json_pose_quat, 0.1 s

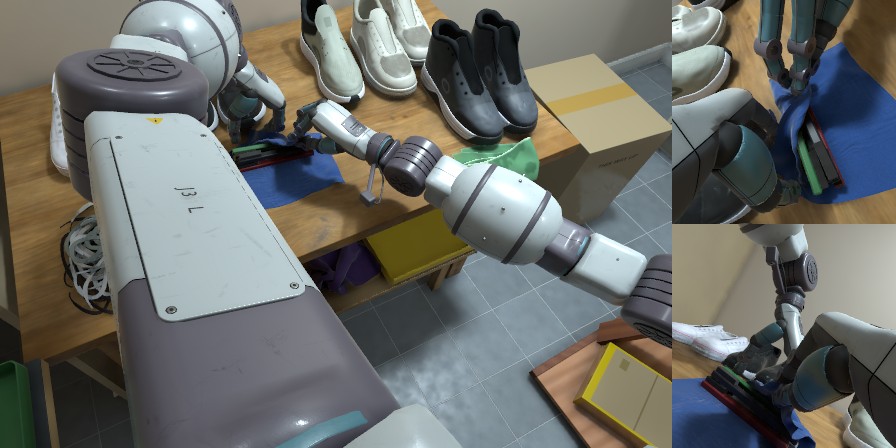R 792 -7 831, 65 41 -64, 61 24 76, 0, tips 21 47 155, 30 62 155, 6 59 154. L 867 72 796, -1 37 -93, -2 93 37, 44, tips 21 -26 153, 30 -90 154, 6 -90 154. Base. Camera 169 220 1495, 50 -25 -83, -43 -90 1
{"right": {"position": [0.792, -0.007, 0.831], "rotation": [0.180, 0.486, 0.766, 0.382], "gripper": 0.000, "thumb": [0.021, 0.047, 0.155], "index": [0.030, 0.062, 0.155], "middle": [0.006, 0.059, 0.154]}, "left": {"position": [0.867, 0.072, 0.796], "rotation": [0.002, 0.009, -0.982, -0.190], "gripper": 0.044, "thumb": [0.021, -0.026, 0.153], "index": [0.030, -0.090, 0.154], "middle": [0.006, -0.090, 0.154]}, "base": [0.000, 0.000, 0.000]}

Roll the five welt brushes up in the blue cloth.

{"right": {"thumb": [0.023, 0.069, 0.148], "index": [0.029, 0.053, 0.151], "middle": [0.006, 0.055, 0.153]}, "left": {"position": [0.867, 0.070, 0.796], "rotation": [0.003, 0.011, -0.983, -0.185], "gripper": 0.035, "thumb": [0.021, -0.031, 0.153], "index": [0.030, -0.086, 0.154], "middle": [0.006, -0.085, 0.154]}}
